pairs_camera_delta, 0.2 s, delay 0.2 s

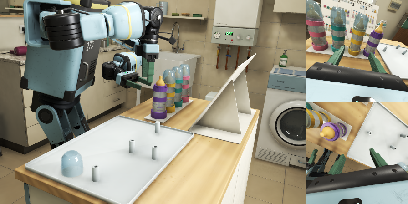R -21 -93 1005, -5 95 31, 25 31 -92, 75. L -41 -77 1255, 83 36 -43, -53 24 -81, 74. Base. Camera 416, 5 -95 -31

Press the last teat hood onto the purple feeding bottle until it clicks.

R: position x=-48 y=+46 z=-75 rotation rx=-0.2 ry=-2.8 rz=-0.7 | L: position x=+0 y=+0 z=+0 rotation rx=+0.0 ry=-0.2 rz=-0.1 | base forward=+0 left=+0 turn_left=+0.0
